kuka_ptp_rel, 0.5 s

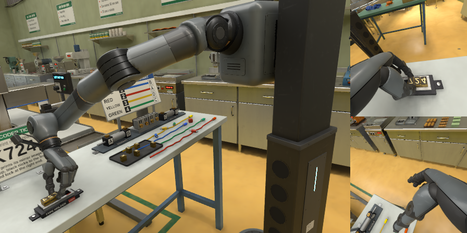R joints -1 67 22 124 -115 83 -76, 501 -294 347, 43 60 -68, 49 -78 -38, 96, tips 17 -13 122, 29 106 123, 6 107 125, -18 107 121. L joints 2 78 -30 63 85 -96 -153, 222 710 39, -16 33 -93, 76 64 10, 7, tips 18 -30 123, 25 -62 124, 6 -45 64, -14 -43 57. Torso joints 740. Base. Camera -502 706 445, 82 -49 -30, -53 -84 -8

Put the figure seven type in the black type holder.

L: PTP_REL {A1 0.12, A2 -0.17, A3 -0.09, A4 -0.13, A5 -0.12, A6 0.04, A7 0.01}
L: GRIP(10.2)
L: SET_thumb({thumb_x -1.8, thumb_y 18.2, thumb_z 5.1})
L: SET_index({index_x 1.0, index_y -16.2, index_z 4.9})
